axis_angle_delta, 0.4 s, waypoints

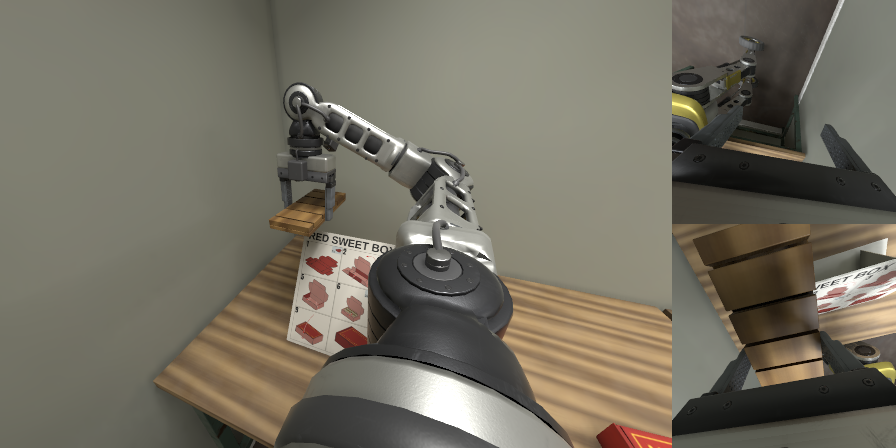R 294 -481 348, 0 6 -100, -100 1 0, 90. L 289 315 283, 1 -26 -97, 100 7 -1, 110. Base. Head -69 29. Camera 73 -85 560, 32 -82 -48, -93 -36 0

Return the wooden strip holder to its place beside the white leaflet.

right position: 1.1 -12.2 -0.6; rotation: -0.93 -0.35 -0.05 0.5; gripper: 8.0
left position: 0.0 0.0 0.0; gripper: 11.0
head: 0.2 0.0
